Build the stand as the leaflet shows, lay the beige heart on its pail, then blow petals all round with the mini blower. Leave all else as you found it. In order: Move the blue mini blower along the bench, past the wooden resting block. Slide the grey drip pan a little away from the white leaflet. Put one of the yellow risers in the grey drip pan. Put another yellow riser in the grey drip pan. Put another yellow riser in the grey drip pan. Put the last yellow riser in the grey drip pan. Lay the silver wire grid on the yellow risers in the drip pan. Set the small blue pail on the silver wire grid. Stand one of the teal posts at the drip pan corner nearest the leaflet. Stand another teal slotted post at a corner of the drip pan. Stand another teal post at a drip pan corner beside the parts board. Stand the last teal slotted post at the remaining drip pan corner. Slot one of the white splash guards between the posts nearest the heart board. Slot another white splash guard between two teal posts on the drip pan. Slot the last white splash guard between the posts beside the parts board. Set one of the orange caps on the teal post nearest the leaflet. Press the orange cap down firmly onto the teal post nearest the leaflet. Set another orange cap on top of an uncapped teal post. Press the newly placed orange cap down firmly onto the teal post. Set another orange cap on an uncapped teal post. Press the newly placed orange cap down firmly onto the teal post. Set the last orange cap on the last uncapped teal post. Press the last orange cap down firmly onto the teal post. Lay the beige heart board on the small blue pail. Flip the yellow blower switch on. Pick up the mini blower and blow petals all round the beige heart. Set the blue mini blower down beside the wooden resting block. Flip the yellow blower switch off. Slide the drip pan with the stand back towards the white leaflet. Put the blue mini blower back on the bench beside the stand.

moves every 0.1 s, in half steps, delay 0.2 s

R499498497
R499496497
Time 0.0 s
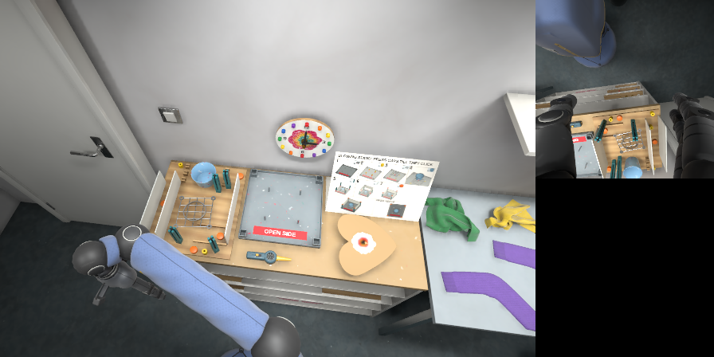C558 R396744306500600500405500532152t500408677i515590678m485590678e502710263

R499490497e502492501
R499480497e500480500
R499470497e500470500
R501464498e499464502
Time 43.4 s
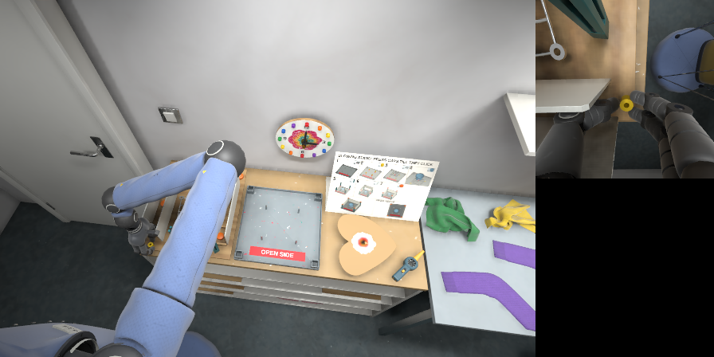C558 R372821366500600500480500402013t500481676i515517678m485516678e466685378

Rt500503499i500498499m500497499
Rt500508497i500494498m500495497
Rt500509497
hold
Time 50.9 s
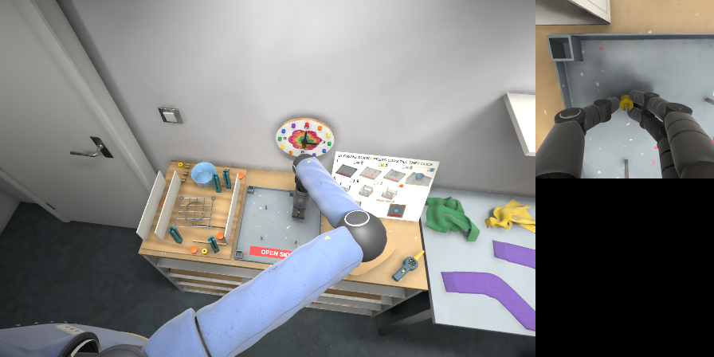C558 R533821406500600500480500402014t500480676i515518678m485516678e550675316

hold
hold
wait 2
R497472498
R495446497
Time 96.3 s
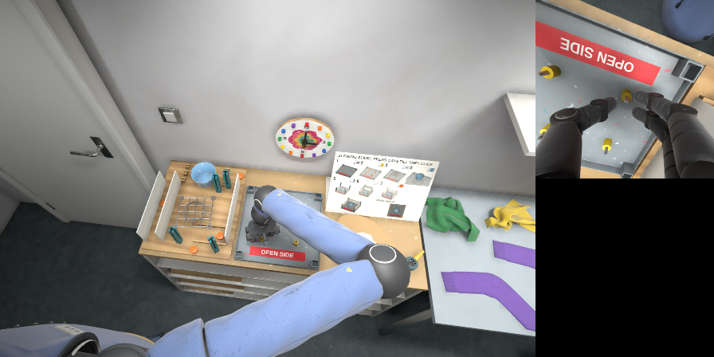C558 R492811373499600509401500486026t500475677i515523678m485524678e560676296

R439434528494502498500t500475500i500525500m500525500
R417460535493502500500t500474500i500527500m500527500e460476586
R399480544493500500500t500478500i500523500m500523500
R388494549493500500500
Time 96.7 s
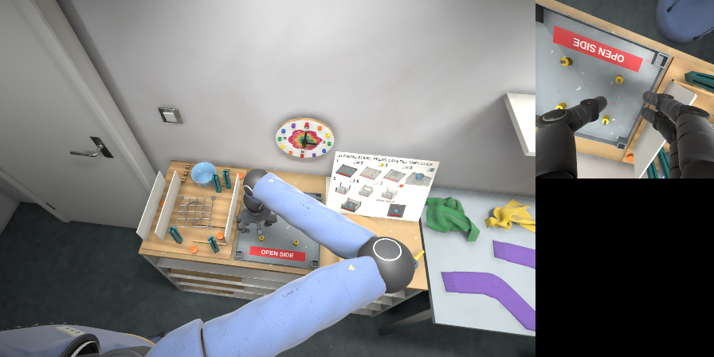C558 R484792376499600508401500486065t500455677i515543678m485543678e558669301

R381500549491502499500e425504618
R382500547493502500500e418502611
R381500549493502500500e415504604
R384500548493502500500e410506598
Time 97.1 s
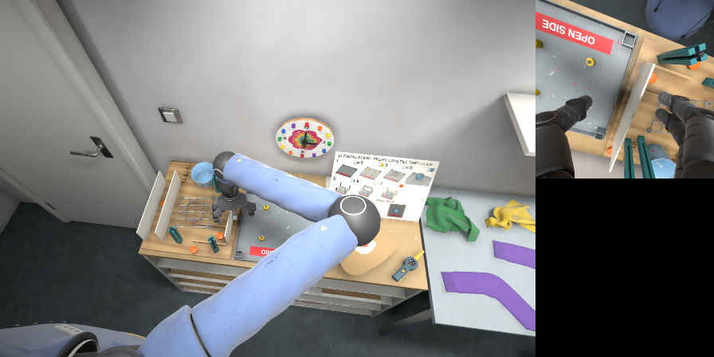C558 R461790386499600501401499487108t500434677i515565678m485565678e543667326

R383498550494502501500e406510590
R383502550494500501500e402508585
R394516544494500501500e394490580
R411528538494502501500e406492566
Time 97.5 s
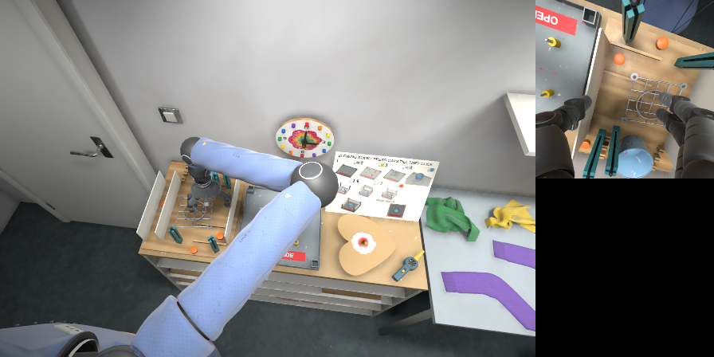C558 R435790397499600496401498489109t500433677i515565678m485565678e522667349

R436550526
R462570513
R486566503500500500500
R497546501
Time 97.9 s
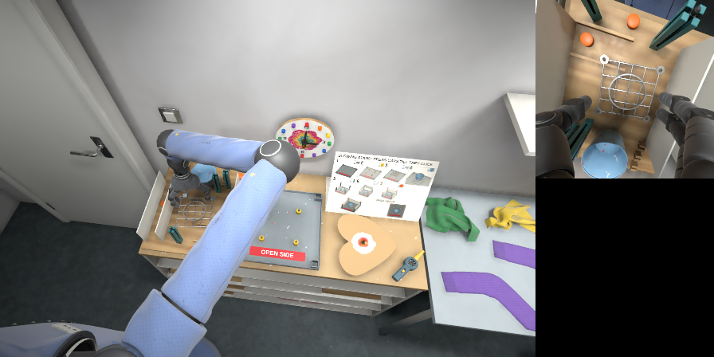C558 R416798406499600491401498490109t500433677i515565678m485565678e502668364

R498522499
R498506496
hold
hold
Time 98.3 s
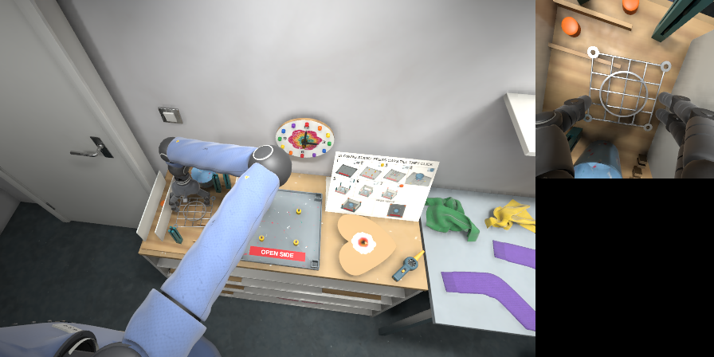C558 R414809407499600490401498490109t500433677i515565678m485565678e498676366

hold
hold
hold
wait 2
R498498499
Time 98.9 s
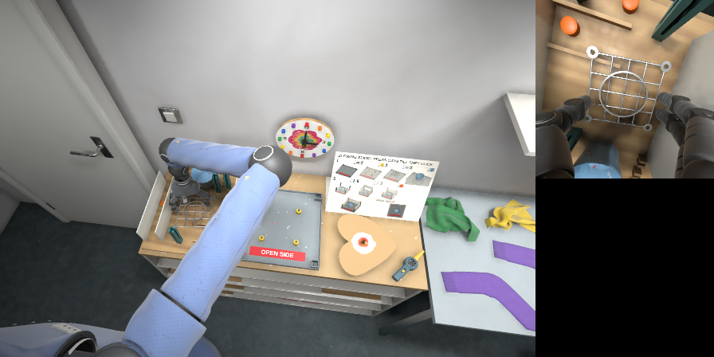C558 R414809407499600491401498490109t500433677i515565678m485565678e498676366

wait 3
R501510498502500501500
R501524498
R501534498
R499536497
R499532497
